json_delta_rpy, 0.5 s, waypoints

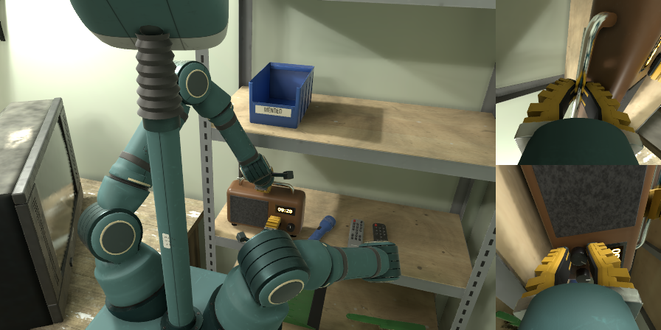R 531 -77 56, 100 0 0, 0 0 100, 23. L 593 -29 182, 75 0 -67, -67 0 -75, 7. Camera -513 -302 875, 84 26 -49, 30 -95 1

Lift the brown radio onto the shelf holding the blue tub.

{"right": {"position": {"x": 1.3, "y": -1.2, "z": -3.2}, "rotation": {"roll": -47.5, "pitch": 0.3, "yaw": -0.2}, "grip": 0.43}, "left": {"position": {"x": -0.4, "y": 0.1, "z": 0.2}, "rotation": {"roll": 0.1, "pitch": 0.5, "yaw": -0.3}, "grip": 0.02}}
